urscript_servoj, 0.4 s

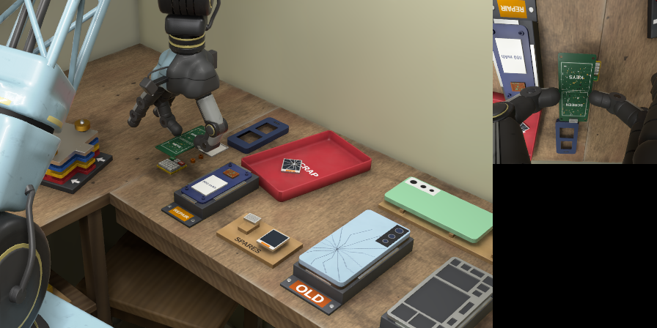R joints -11 42 13 97 -12 42 -51, 711 245 63, -1 0 -100, 15 99 0, 38, tips 0 -32 159, 30 113 166, 0 29 160, -30 112 167. Torso joints 476. Camera -268 -545 806, 70 47 -53, 57 -82 2
servoj([-0.1996, 0.7382, 0.2184, 1.7015, -0.2103, 0.7345, -0.8959])
rq_move(191)
set_thumb([0.000, -0.032, 0.159])
set_index([0.030, 0.113, 0.166])
set_middle([0.000, 0.029, 0.160])
set_ring([-0.030, 0.112, 0.167])
set_torso([0.476])

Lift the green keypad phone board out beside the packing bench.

servoj([-0.2977, 0.8615, 0.2138, 1.5130, -0.2170, 0.7936, -0.8256])
rq_move(216)
set_thumb([0.000, -0.031, 0.158])
set_middle([0.000, 0.026, 0.159])
set_ring([-0.030, 0.113, 0.166])
